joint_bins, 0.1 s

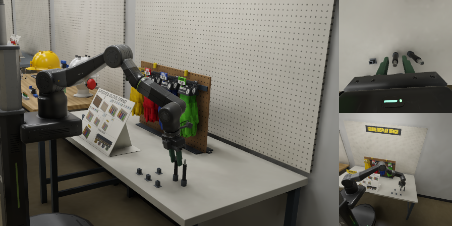R joints 63 75 39 12 61 -69, 372 -659 90, 21 0 -98, 0 -100 0, 38. Torso joints 535. Base. Camera -587 -1922 718, 57 78 -25, 82 -58 4

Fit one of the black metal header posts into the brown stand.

128 130 127 128 127 128 88 128 128 128 128
